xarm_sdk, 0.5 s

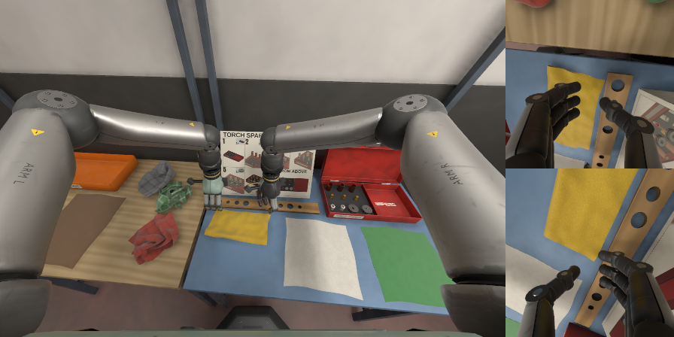R 511 -62 79, -15 1 -99, 93 35 -13, 28, tips 0 -24 145, 23 22 147, 0 22 146, -23 22 147. L 528 149 79, -14 2 -99, 99 -6 -15, 28, tips 0 24 145, 23 -22 147, 0 -22 146, -23 -22 146. Base. Head 0 45. Camera 138 0 671, 70 0 -71, 0 -100 0
right.set_servo_cartesian([511.4, -62.0, 78.7, -172.3, -3.3, 110.1])
right.set_gripper_position(189)
right.move_thumb(0.0, -23.9, 145.0)
right.move_index(23.0, 21.6, 146.9)
right.move_middle(0.0, 21.8, 146.3)
right.move_ring(-23.0, 21.7, 146.7)
left.set_servo_cartesian([527.7, 148.6, 78.7, -171.6, -0.6, 86.2])
left.set_gripper_position(190)
left.move_thumb(0.0, 23.8, 145.0)
left.move_index(23.0, -21.9, 146.6)
left.move_middle(0.0, -22.0, 146.4)
left.move_ring(-23.0, -22.0, 146.2)
base.move(0.0, 0.0, 0.0)
head.move(0.0, 45.0)

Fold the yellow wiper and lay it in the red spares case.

right.set_servo_cartesian([510.9, -61.5, 81.5, -172.7, -3.2, 110.6])
right.set_gripper_position(193)
right.move_thumb(0.0, -24.0, 145.0)
right.move_index(23.0, 21.4, 146.1)
right.move_middle(0.0, 21.9, 146.3)
right.move_ring(-23.0, 21.8, 147.0)
left.set_servo_cartesian([527.3, 149.0, 82.0, -172.1, -0.1, 86.2])
left.set_gripper_position(185)
left.move_thumb(0.0, 23.4, 144.9)
left.move_index(23.0, -21.5, 145.9)
left.move_middle(0.0, -21.7, 146.3)
left.move_ring(-23.0, -22.6, 146.2)
